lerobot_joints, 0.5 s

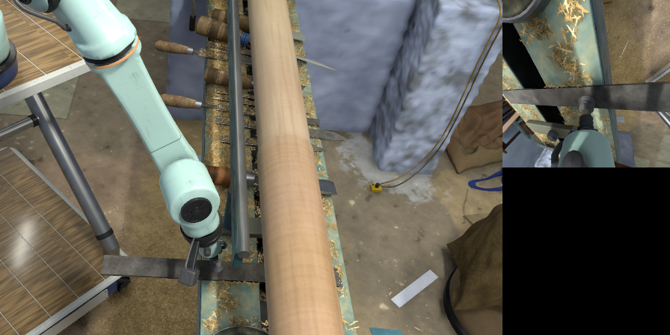R joints 6 56 21 108 -60 7 -72, 863 39 13, 22 21 -95, -68 -67 -30, 40. Camera 1231 -438 858, -41 59 -70, 73 67 13
{"j1.pos": 6.4, "j2.pos": 56.2, "j3.pos": 21.0, "j4.pos": 108.5, "j5.pos": -60.2, "j6.pos": 6.7, "j7.pos": -71.9, "grip.pos": 100}

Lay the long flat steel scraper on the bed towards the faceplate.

{"j1.pos": -5.3, "j2.pos": 47.6, "j3.pos": 3.9, "j4.pos": 117.5, "j5.pos": -54.9, "j6.pos": -8.0, "j7.pos": -71.9, "grip.pos": 100}
